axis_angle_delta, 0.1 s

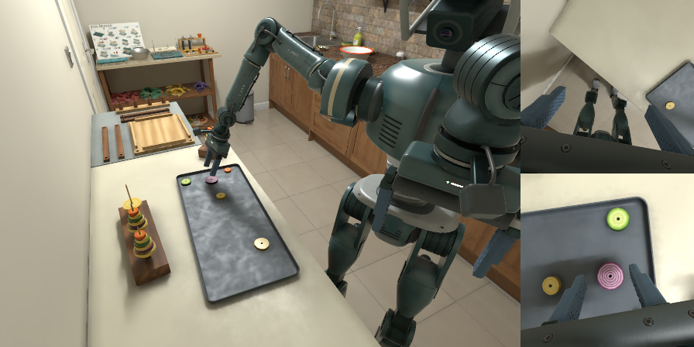R 184 -641 66, 34 -16 -93, -43 -90 0, 59. L 474 81 403, 0 0 -100, 0 -100 0, 110. Base. Camera 807 68 690, -65 -49 -57, -60 80 0

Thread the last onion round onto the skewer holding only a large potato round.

right position: 0.0 0.1 -0.3; rotation: 0.38 0.92 -0.07 0.1
left position: 0.0 0.0 0.0
base: 0.0 0.0 0.0
